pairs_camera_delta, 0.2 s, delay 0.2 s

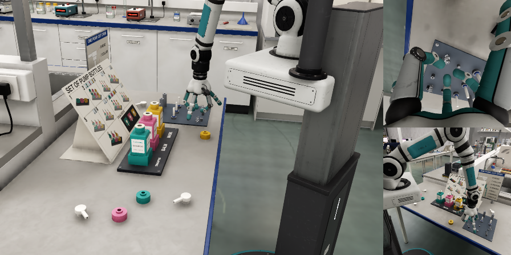R 28 -73 1549, -4 91 42, -79 -29 55, 25, tips 0 -20 132, 112 -36 129, 12 16 133, -12 17 132, -112 -37 129. Base. Camera 633, 4 -91 -42

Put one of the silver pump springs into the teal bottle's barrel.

position x=-2 y=+25 z=+12 rotation rx=+0.0 ry=-0.4 rz=-0.3 grip=+1 thumb thumb_x=+0 thumb_y=+0 thumb_z=+0 index index_x=+0 index_y=+0 index_z=+0 middle middle_x=+0 middle_y=+0 middle_z=+0 ring ring_x=+0 ring_y=+0 ring_z=+0 little little_x=+0 little_y=+0 little_z=+0 | base forward=+0 left=+0 turn_left=+0.0
